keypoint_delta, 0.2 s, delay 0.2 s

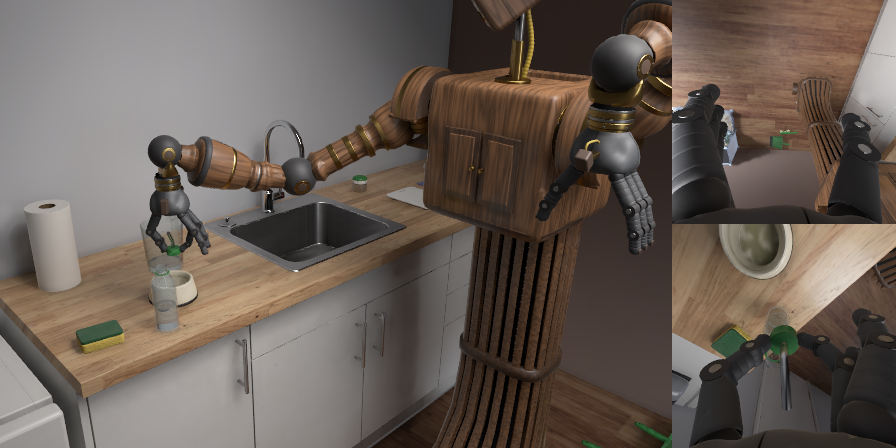R -387 591 1329, 1 100 -4, 100 -1 4, 25, tips 0 -22 144, 23 78 145, 0 20 146, -23 79 144. L 385 323 826, 0 100 0, -70 0 71, 126, tips 0 76 145, 23 -74 147, 0 -74 147, -23 -74 147. Camera 1697, 1 37 93, 100 -2 0

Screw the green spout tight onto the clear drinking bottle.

R484496447523501500492499510t500523490i500500500m500467484r500499500 L500499500500500500501500500
